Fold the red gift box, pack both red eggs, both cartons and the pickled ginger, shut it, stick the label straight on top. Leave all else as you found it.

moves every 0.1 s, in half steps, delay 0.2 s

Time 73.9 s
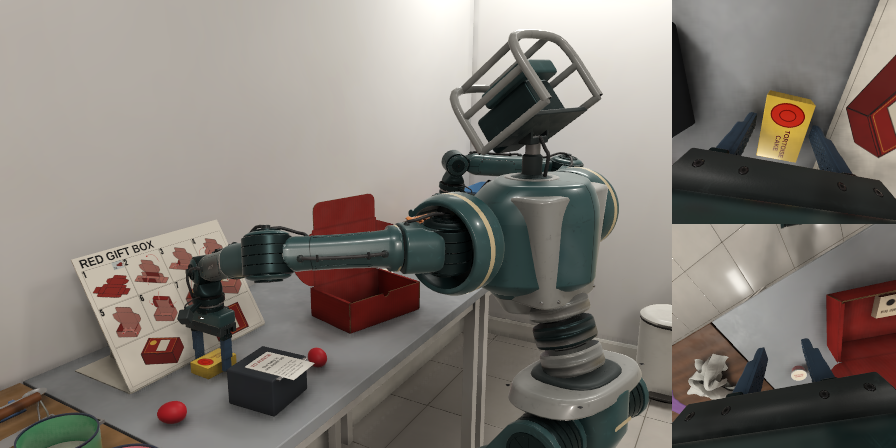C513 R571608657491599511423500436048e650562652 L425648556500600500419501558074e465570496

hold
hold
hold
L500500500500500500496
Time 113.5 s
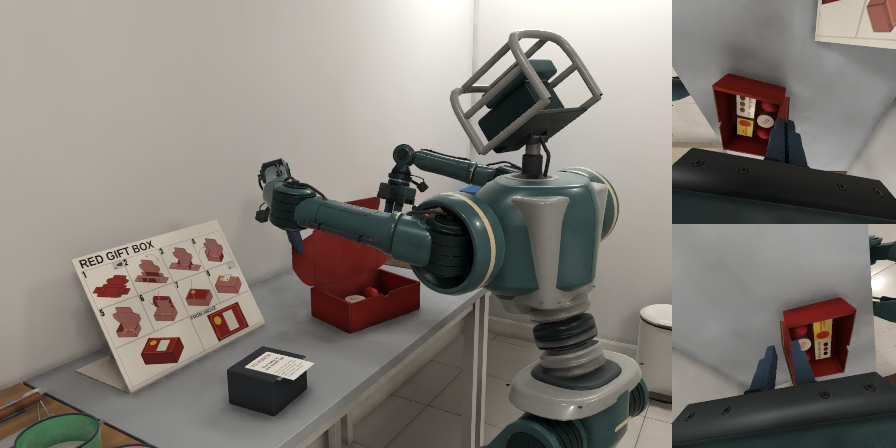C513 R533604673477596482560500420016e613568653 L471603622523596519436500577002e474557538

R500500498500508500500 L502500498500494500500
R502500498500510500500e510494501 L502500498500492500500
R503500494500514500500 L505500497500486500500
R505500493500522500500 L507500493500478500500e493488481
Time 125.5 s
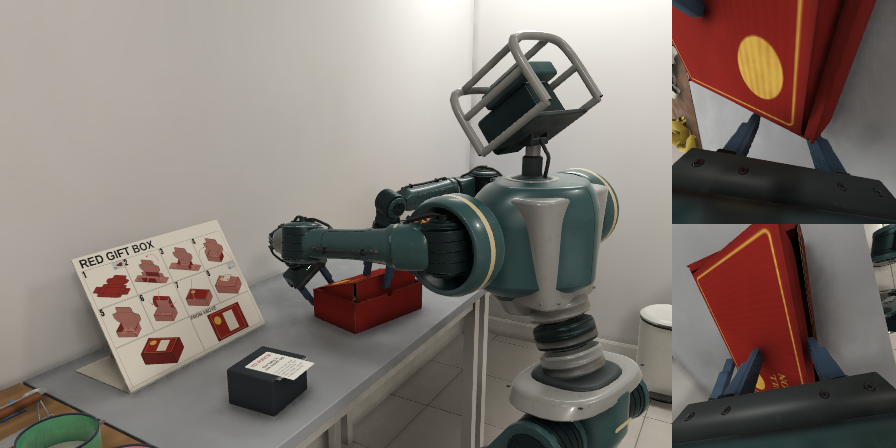C513 R520626622484597519563524426062e595568647 L486638638545582536436558449064e477578546

R505516491480500485500
R503514494482500485500
R503510496
hold
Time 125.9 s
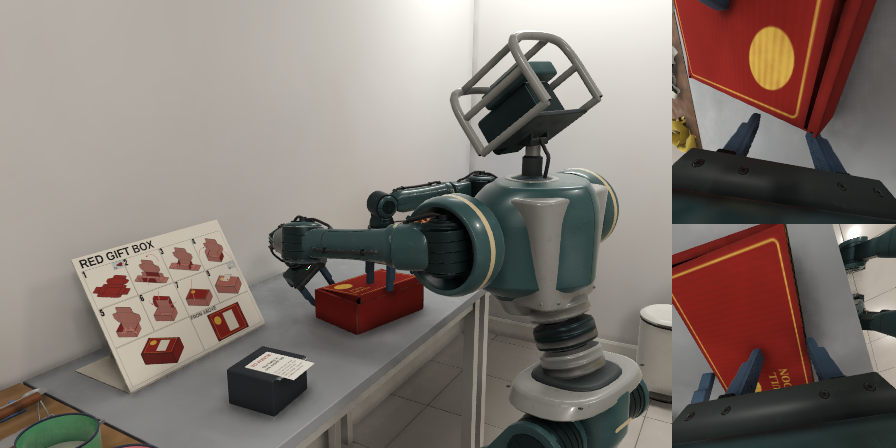C513 R522629620498600502565502424060e593572646 L486638638545582536436558449064e477578546

hold
R500500500500500500500
hold
hold
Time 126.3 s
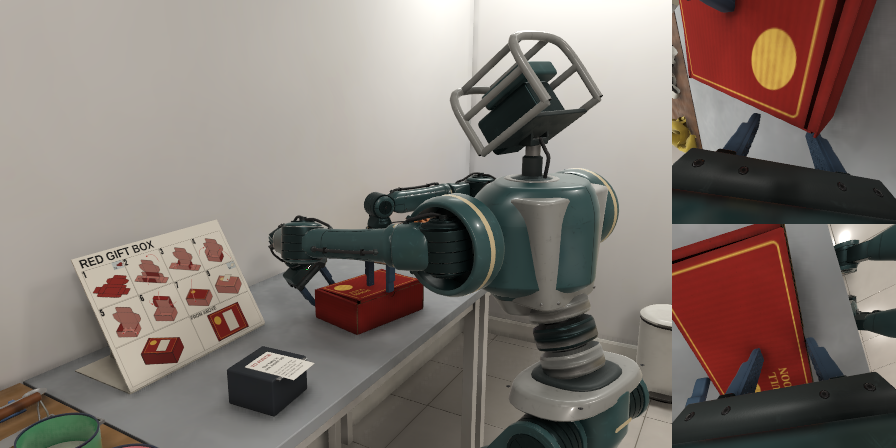C513 R523630619501600499565499424060e592573646 L486638638545582536436558449064e477578546

hold
hold
R500506498496500497500
R498512498493500493500
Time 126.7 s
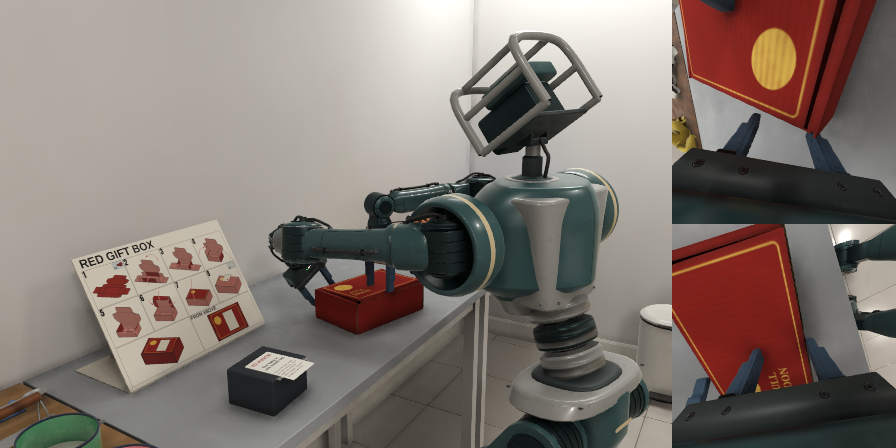C513 R523630619500600499565499424060e592573646 L486638638545582536436558449064e477578546

R498512498
R500508498
R500504498
hold
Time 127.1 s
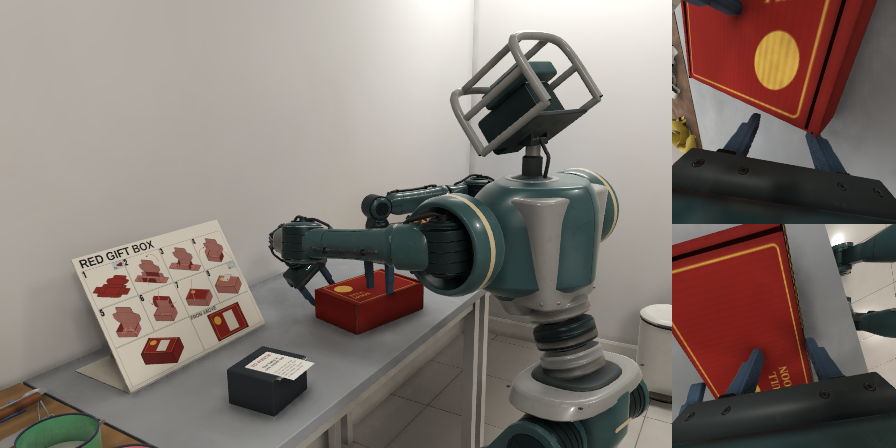C513 R522631619504600497564495424060e591574645 L486638638545582536436558449064e477578546

R500498498 L497498504
R500470498 L483488522
R504440501498502500500 L472472540
R517436507500512502500 L479440535
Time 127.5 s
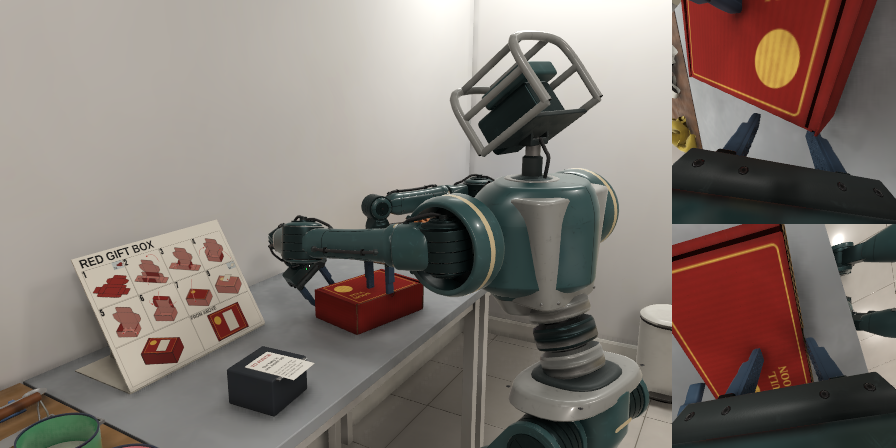C513 R523630619504600496565495424060e591574645 L485638639545582536436558449064e478578547

R535454511502526502500 L488412514500500502500
R554470516502540502500 L495410481497500508500
R568482522501548504500e574486531 L500426447494498511500e451434434
R570488522501550504500 L506456420492498515500e446436411
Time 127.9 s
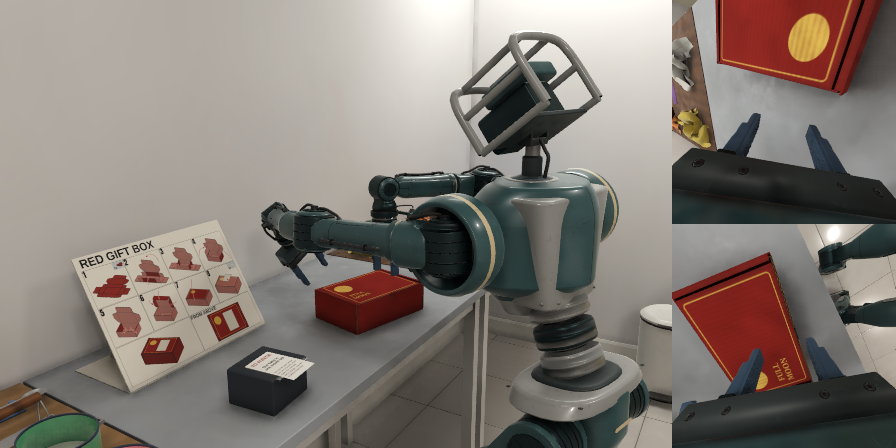C513 R526619620502600496557496418060e596568647 L481626644545582536436558449064e483574554

R568490522501550504500 L510480402491498517500
R568490522503550505500 L512492391490498517500
R571488524503552505500 L513492385489498519500
R575488525501554504500 L515492383489498521500e480460402
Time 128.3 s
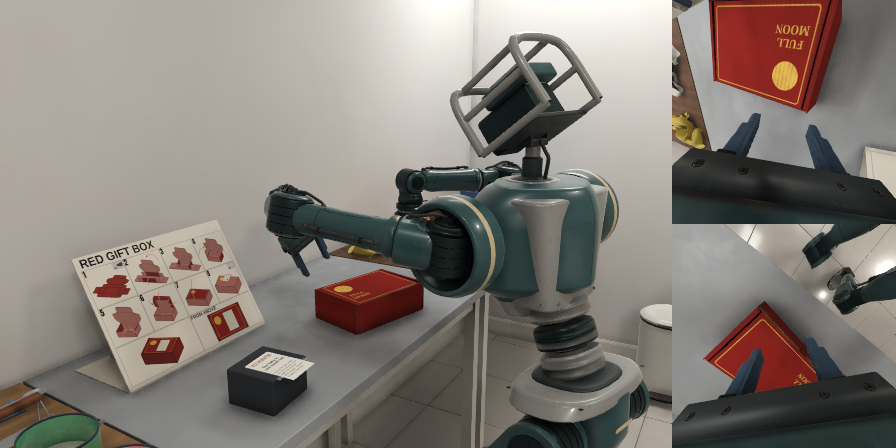C513 R543616626497600498518499402060e612567653 L482615625533589531430545445064e472561536

R577488525501554504500 L513490381489498521500e489458407
R573488523501554504500 L513490383487498520500
R573488525501554504500 L513490381487498522500
R575488525503554505500 L513490381487498522500
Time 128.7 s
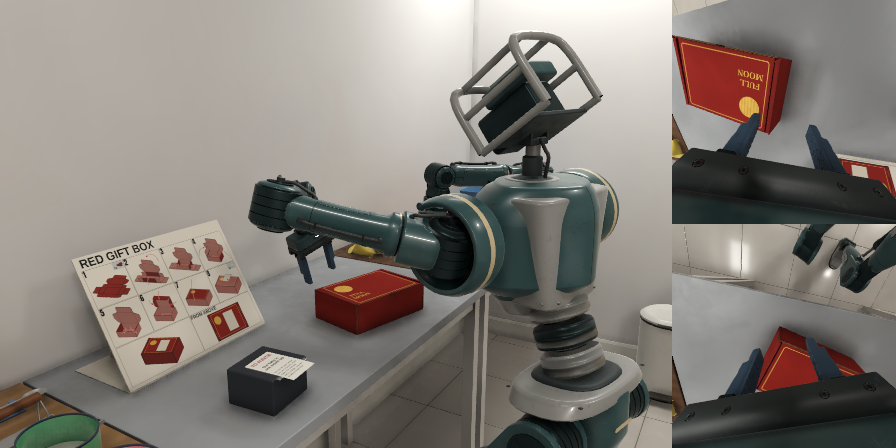C513 R560613631493600502477501403060e631566655 L485612600517595524425529441064e468552514

R577488525503554505500 L513488381487498520500
R577488525501554504500 L513488383489498521500
R575488525501554504500 L511488384489498523500
R552492518502538502500 L508492418490498515500e512506443
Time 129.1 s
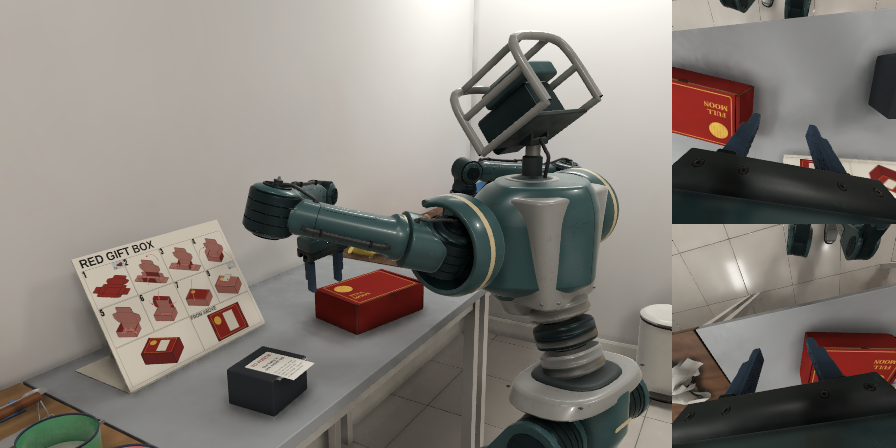C513 R574611636491599507444501417060e651566653 L488610577503599517423513438064e468550495

R521496507e524492489 L503498466
R504500503500502498500e502492498
hold
hold
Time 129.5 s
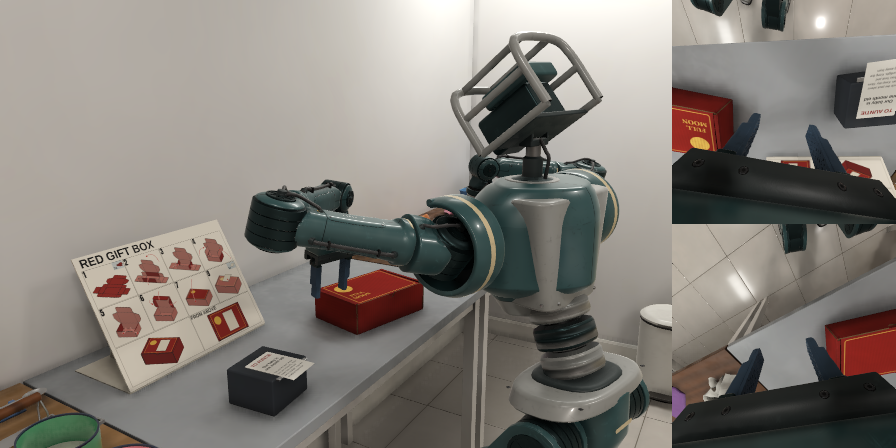C513 R586609640491599511423500436060e663565648 L490609559492599511423501436064e471552482

L498500500500500502500
B499498503
L500500500 B498495511
R500500500 B497490521
